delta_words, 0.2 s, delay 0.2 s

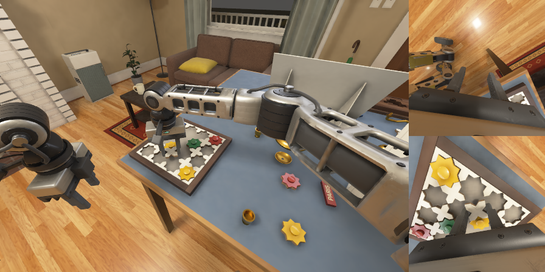R -115 401 364, 0 100 0, -98 0 -22, 40. L -284 361 190, 0 100 0, -14 0 99, 50. Base. Camera 443, 0 67 74, 100 0 0

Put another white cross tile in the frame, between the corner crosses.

R right 1 down 15 tipaway 0 close 10 L right 0
